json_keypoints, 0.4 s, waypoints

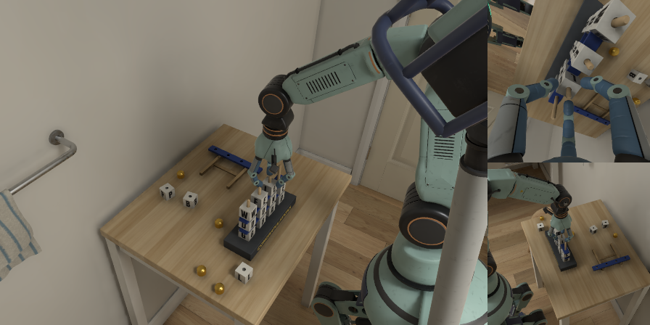R 343 -7 155, 1 0 -100, 99 -14 1, 40, tips 0 -26 147, 25 14 147, -25 14 147. Base. Camera 101 727 880, 30 -69 -66, -91 -42 3
{"arm": {"points": [341.6, -6.0, 274.6, 313.1, -2.4, 154.3, 372.8, -10.7, 155.0], "thumb": [0.0, -26.5, 146.7], "index": [25.4, 14.4, 147.1], "middle": [-25.1, 14.0, 147.1]}, "base": [0.0, 0.0, 0.000]}

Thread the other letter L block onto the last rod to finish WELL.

{"arm": {"points": [341.4, -5.3, 284.0, 308.2, -1.1, 163.6, 377.3, -10.6, 164.4], "thumb": [0.0, -32.9, 146.7], "index": [28.7, 16.6, 147.1], "middle": [-28.3, 16.1, 147.1]}}
